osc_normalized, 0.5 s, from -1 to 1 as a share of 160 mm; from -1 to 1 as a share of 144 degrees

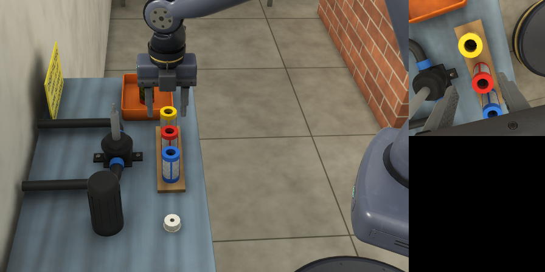R 570 107 942, 1 -1 -100, -88 -47 0, 56. Camera 213 832 1569, 27 -71 -65, -92 -39 4

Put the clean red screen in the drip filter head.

[-0.050, 0.066, -0.061, 0.000, 0.000, 0.000, -0.01]
